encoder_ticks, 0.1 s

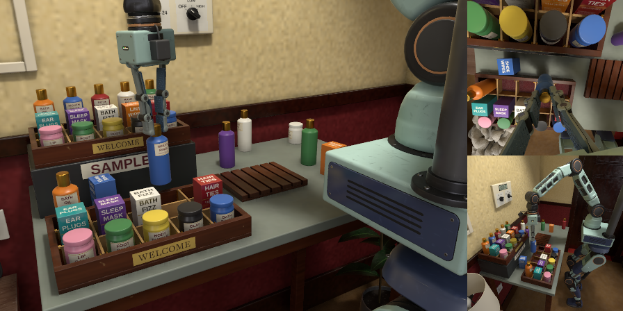R joints -13 35 33 93 -22 59 33, 450 307 992, 0 -1 -100, 34 -94 1, 21. Torso joints 378. Base. Camera -311 536 1192, 83 -45 -33, -48 -88 -2
1899,2446,2418,3110,1801,2716,2420,21,378,0,0,2048

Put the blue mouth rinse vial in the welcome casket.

1788,2479,2382,3040,1813,2736,2596,16,378,0,0,2048
